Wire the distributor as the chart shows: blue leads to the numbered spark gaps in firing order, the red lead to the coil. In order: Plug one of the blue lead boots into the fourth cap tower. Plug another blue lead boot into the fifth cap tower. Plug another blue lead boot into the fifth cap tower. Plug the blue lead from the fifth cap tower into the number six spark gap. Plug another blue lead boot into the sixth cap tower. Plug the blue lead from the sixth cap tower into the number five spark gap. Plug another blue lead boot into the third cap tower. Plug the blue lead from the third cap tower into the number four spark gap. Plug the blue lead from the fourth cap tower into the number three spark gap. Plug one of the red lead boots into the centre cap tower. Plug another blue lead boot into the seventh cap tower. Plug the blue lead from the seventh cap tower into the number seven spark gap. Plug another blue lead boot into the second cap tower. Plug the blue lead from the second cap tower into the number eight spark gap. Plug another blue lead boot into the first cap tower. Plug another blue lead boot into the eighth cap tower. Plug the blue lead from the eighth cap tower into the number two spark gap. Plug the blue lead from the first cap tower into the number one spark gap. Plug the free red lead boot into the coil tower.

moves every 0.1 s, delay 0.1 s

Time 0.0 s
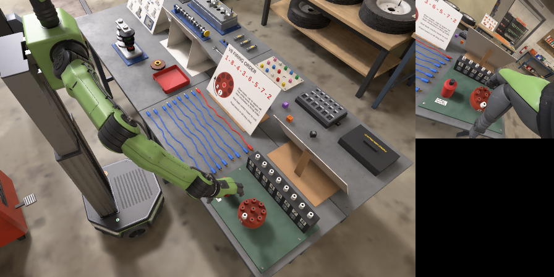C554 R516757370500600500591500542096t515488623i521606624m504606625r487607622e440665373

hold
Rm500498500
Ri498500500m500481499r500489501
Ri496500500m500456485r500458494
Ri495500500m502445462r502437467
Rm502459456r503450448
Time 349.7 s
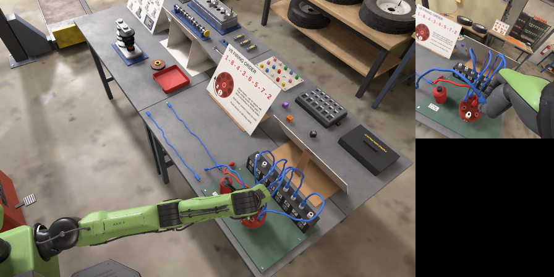C554 R538747362484598512583507556004t516533623i516559625m507546562r489543556e469742350

B568498463
B569498464
B566498464
B562498467
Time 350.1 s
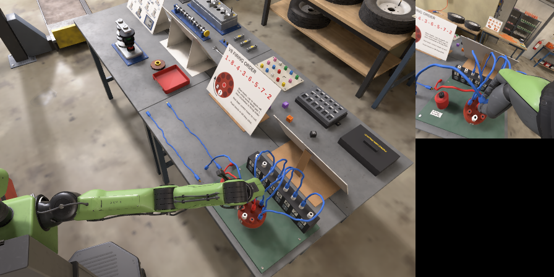C554 R534747369485598514588507546004t516533623i516559625m507546562r489543556e465742364

B555498471
B546499475
B535499482
R500499499 B524499488
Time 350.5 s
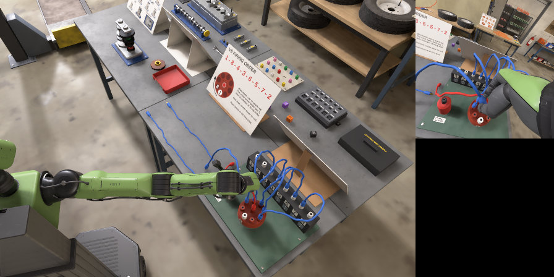C554 R532747374486598515592507540004t516533623i516559625m507546562r489543556e463742373

B512499494
hold
hold
hold
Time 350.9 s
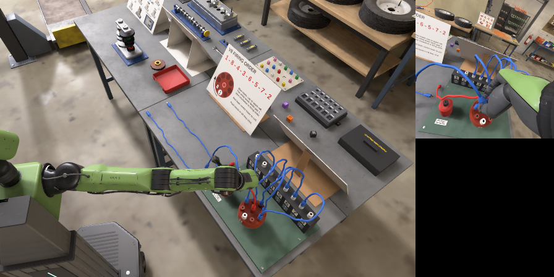C554 R531747376487598515592507537004t516533623i516559625m507546562r489543556e462742376

hold
B500500500
hold
Rt501516494
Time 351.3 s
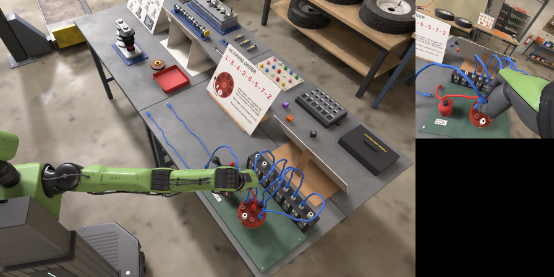C554 R531747376487598515592507538004t516533623i516559625m507546562r489543556e462742376

hold
hold
hold
hold
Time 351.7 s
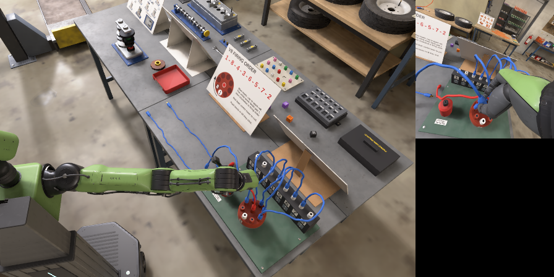C554 R531747376487598515592507538004t516533623i516559625m507546562r489543556e462742376

R498508496506498500500
R497518491512496500500
R498530483518500501500
R500538479521506503500t501519493i503481492
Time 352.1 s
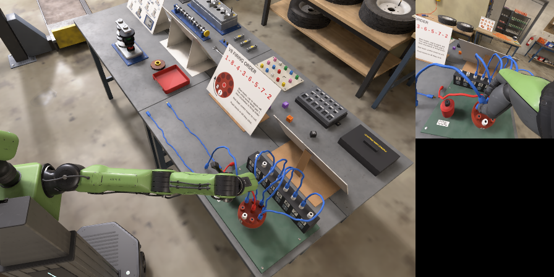C554 R531750375486596523591503540004t516533623i516559625m507546562r489543556e462744376

R504540483523512504500t501518494i503482493
R507535491523515505500t501517495i503483494
R510528497522517505500
R511522499521517505500i503483493
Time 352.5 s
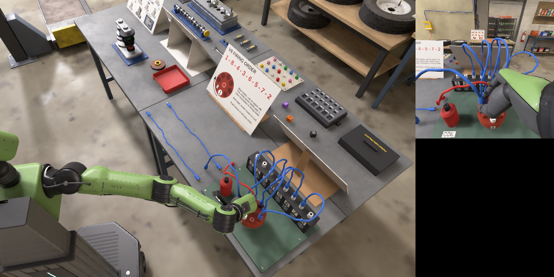C554 R532765369488583554596497527004t515533623i516559625m507546562r489543556e461754373

R510520501520515505500
R508520502517512504500
R505522501510507502500
R502522500
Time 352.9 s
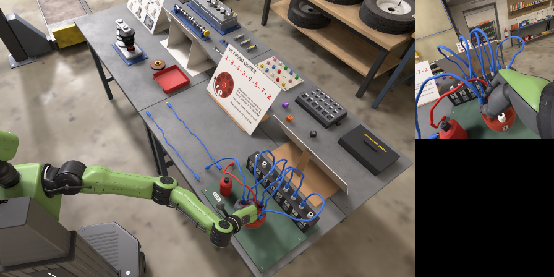C554 R537775371497562578600500504005t515532624i516559625m507546562r489543556e460761376

R500515500500500500500
hold
hold
hold
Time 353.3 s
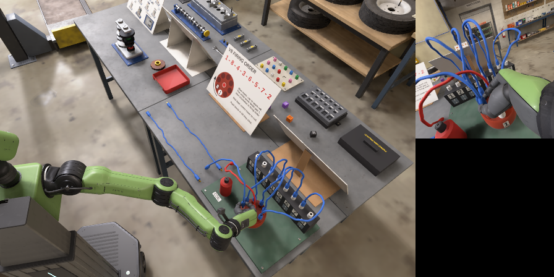C554 R537780371497561579600500503005t515532624i516558625m507546562r489543556e460762376

hold
hold
hold
hold
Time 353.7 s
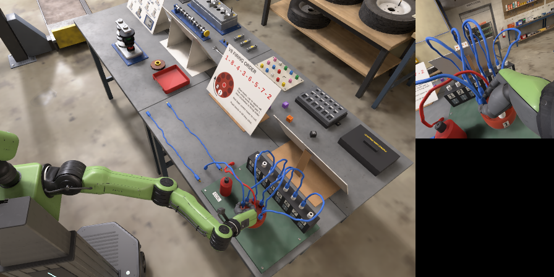C554 R537780371497561579600500504005t514532624i516558624m507546562r489543556e460762376

hold
hold
hold
hold
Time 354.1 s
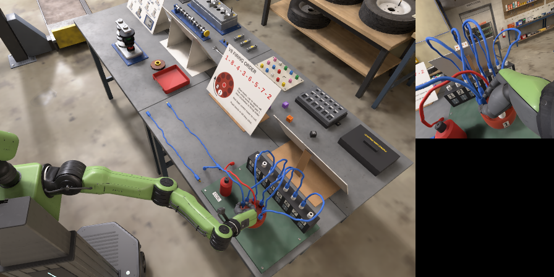C554 R537780371497562579600500504005t514532624i516558624m507546562r489543556e460762376

Rt503518494i503484494
hold
hold
hold
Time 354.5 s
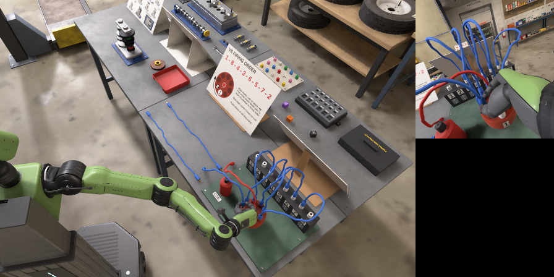C554 R537780371497562579600500504005t514532624i517558625m507546562r489543556e460762376

hold
hold
hold
hold
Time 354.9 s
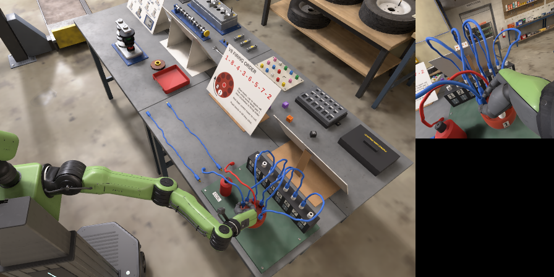C554 R537780371497562579600500504005t514532624i517558625m507546562r489543556e460762376

Rt504518494
hold
hold
hold
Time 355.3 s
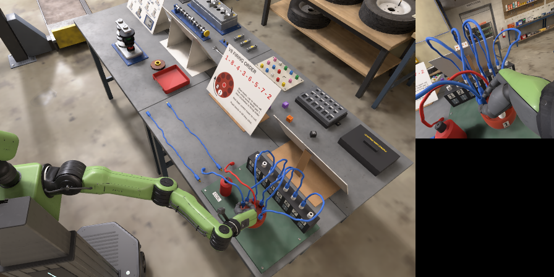C554 R537780371497561579600500504005t515532624i517558625m507546562r489543556e460762376

hold
hold
hold
hold
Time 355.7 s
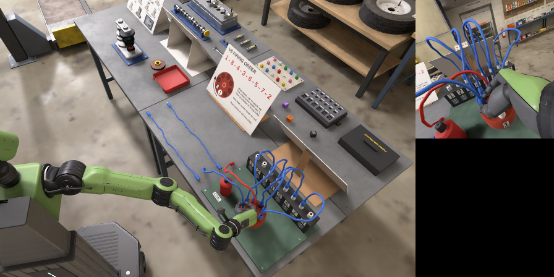C554 R537780371497561579600500504005t515532624i517558625m507546562r489543556e460762376

hold
Rt505519493i502485494
hold
hold
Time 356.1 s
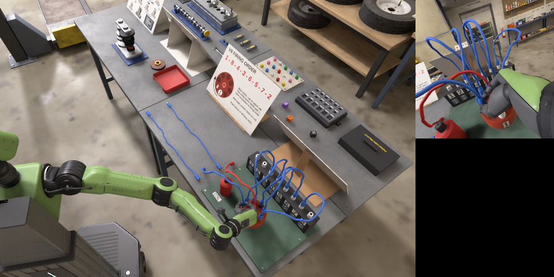C554 R537780371497561579600500504005t515533624i516559625m507546562r489543556e460762376

hold
hold
Rt502517494i502484494
hold
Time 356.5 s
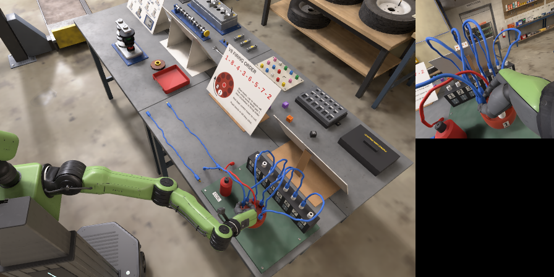C554 R537780371497561579600500504004t517533624i516559625m507546562r489543556e460762376

hold
hold
hold
hold
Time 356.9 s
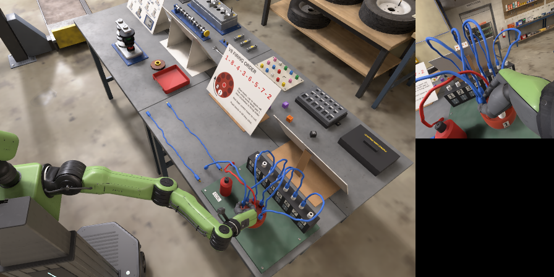C554 R537780371497562579600500504004t517533624i516559625m507546562r489543556e460762376

hold
hold
hold
hold
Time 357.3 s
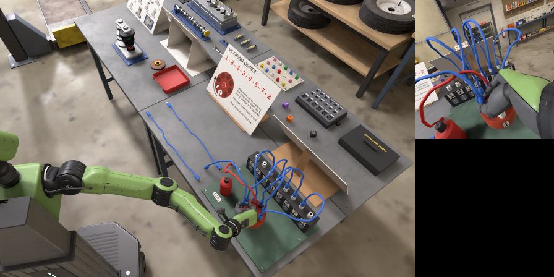C554 R537780371497562579600500504004t517533624i516559625m507546562r489543556e460762376

hold
hold
hold
hold
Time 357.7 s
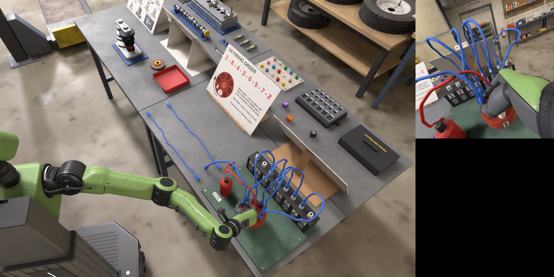C554 R537780371497562579600500504004t517533624i516559625m507546562r489543556e460762376

Rt501517494
hold
hold
hold
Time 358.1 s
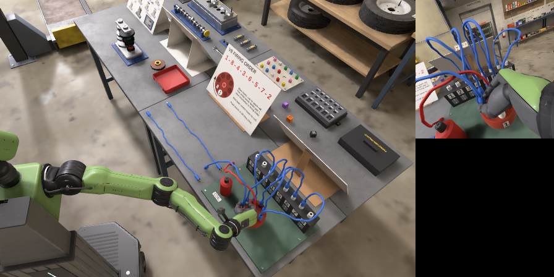C554 R537780371497562579600500504004t516533624i516559625m507546562r489543556e460762376

hold
hold
hold
hold
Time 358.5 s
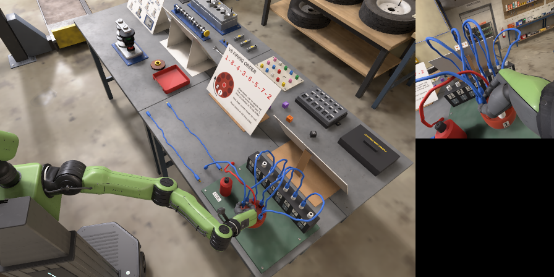C554 R537780371497562579600500504004t516533624i516559625m507546562r489543556e460762376

hold
hold
hold
R500501499
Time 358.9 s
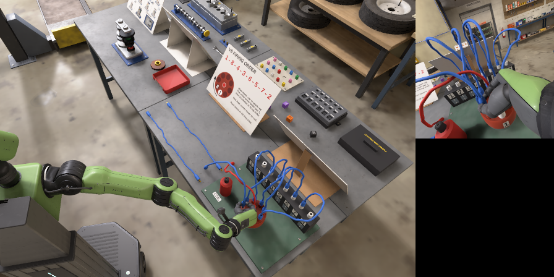C554 R537780371497562579600500504004t516533624i516559625m507546562r489543556e460762376

R500503498500501500500
R500505498
R499506499
R499506499t500517494i503483493
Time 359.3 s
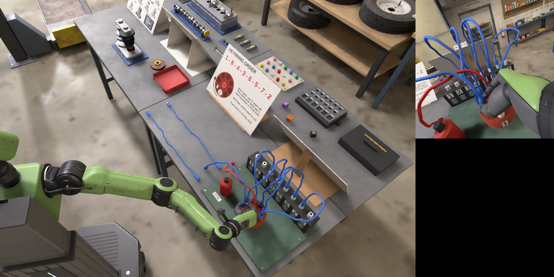C554 R537781370498562579600500503004t516533624i516559625m507546562r489543556e459763376

R500505500
R500504500
R500504500t501519493i503481492
R500505500t501523491i504477490
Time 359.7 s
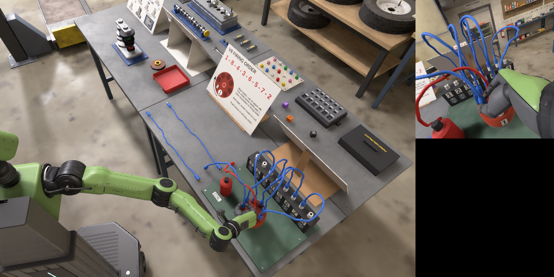C554 R537783370498562579600500503004t515533624i516559625m507546562r489543556e459764376

R500506501t502527488i505474487
R499506501500499500500t502531486i506470485
R500506501t502534483i505467481
R500506501t503537480i506464478
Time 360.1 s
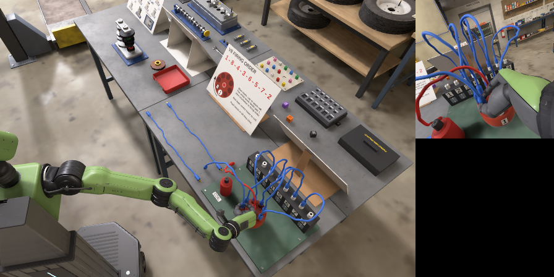C554 R537783370498561579600499503003t516534623i517559625m507546562r489543556e459764376

Ri507464478
hold
Rt503536481
hold
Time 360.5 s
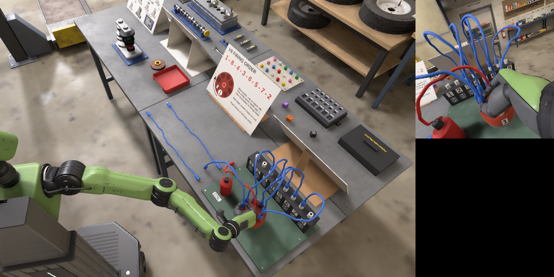C554 R537783370498561579600499503003t516535623i517559625m507546562r489543556e459764376

hold
R500504500
R501502500
R501500500
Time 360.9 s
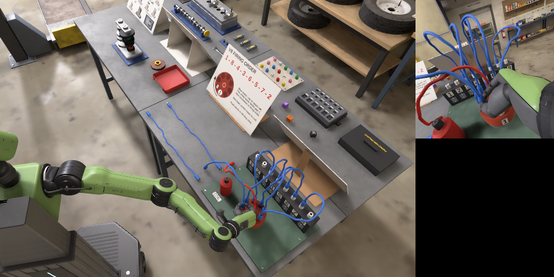C554 R537783370498561579600499504003t516535623i517559625m507546562r489543556e459764376

R500498500500500501500
R500496500
R500494500t504533483i507466480
R499495500t504526488i505472486r500501499
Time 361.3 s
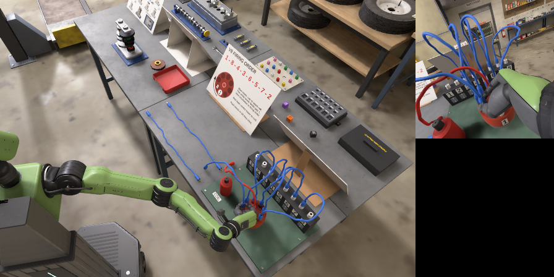C554 R537782370497561579600500503003t514535623i516559625m507546562r489543556e459764376

Rt503519493i503480491m500500499
Rt504516495i503483494
hold
R500499501m500500501
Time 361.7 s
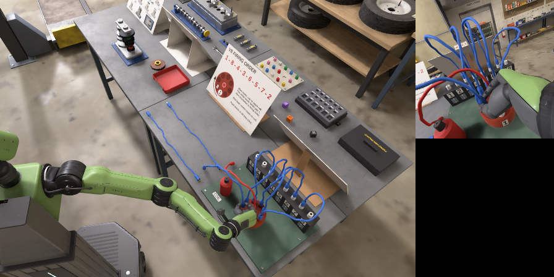C554 R537781370497562579600500503004t513533624i516559624m507546561r489544555e459763376

hold
hold
hold
hold
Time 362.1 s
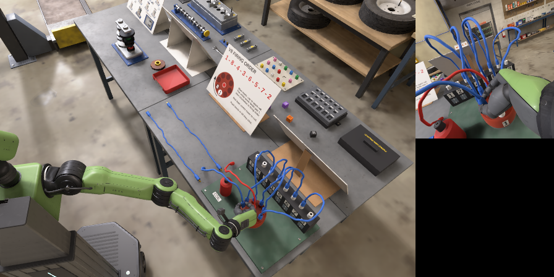C554 R537781371497561579600500504005t514532624i517558625m507546562r489544555e460763376

hold
Rt504518494i501484494r500499501
hold
hold
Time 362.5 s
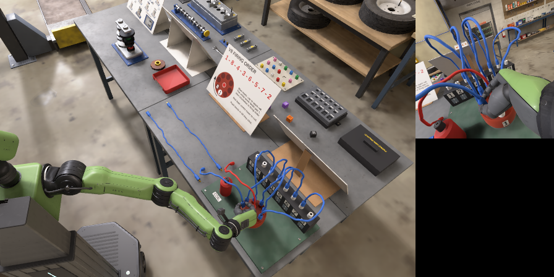C554 R537781371497561579600500504005t514532624i517558625m507546562r489544555e460763376

hold
hold
hold
R499500500t505518494
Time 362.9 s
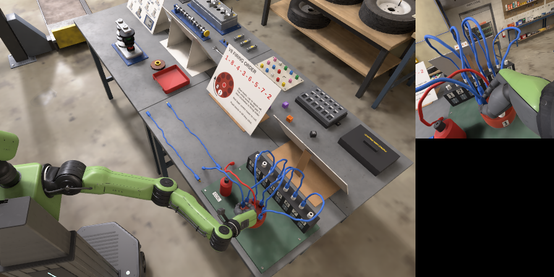C554 R537781371497561579600500503005t514532624i516558625m507546562r489543556e459763376

R498501499500499500500
R497502499
R497503499
R498504500
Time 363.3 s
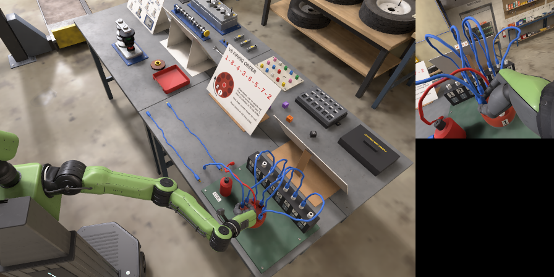C554 R537782370497562579600500504005t516532624i516559625m507546562r489543556e459763376

R499505500
R500504500
R500503500
R501504500t502522491i504480491
